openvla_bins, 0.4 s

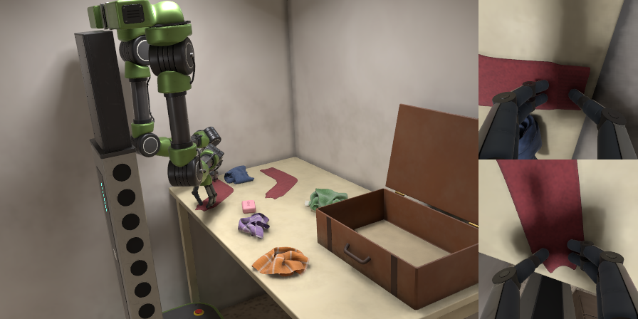R -146 186 2036, 9 94 32, 82 11 -56, 28, tips 0 -23 146, 12 22 146, -12 22 147. L -140 91 2323, 10 94 31, -46 -24 86, 31, tips 0 25 145, 12 -23 147, -12 -24 147. Base. Camera 815, -9 -95 -31

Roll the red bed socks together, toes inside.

128 128 128 128 128 128 32 128 133 128 128 123 128 128 122 128 130 129 126 128 128 128 41 128 124 128 128 132 128 128 133 128 128 128 128
